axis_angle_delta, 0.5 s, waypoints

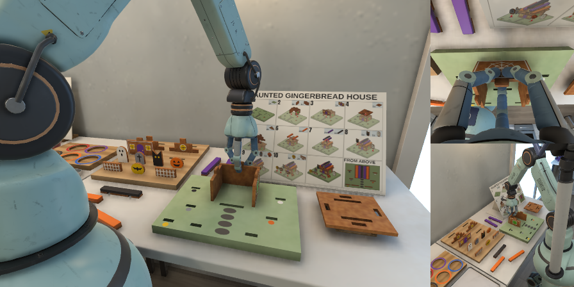R 385 -208 79, -11 0 -99, -51 -86 6, 8, tips 0 -12 145, 9 3 145, -12 6 146. Base. Camera -217 -312 373, 90 26 -34, 27 -96 -2

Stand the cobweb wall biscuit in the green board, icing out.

position: 0.0 0.0 0.7; gripper: 3.5; thumb: 0.0 -1.8 0.1; index: 1.7 1.0 0.1; middle: -1.6 0.9 -0.1
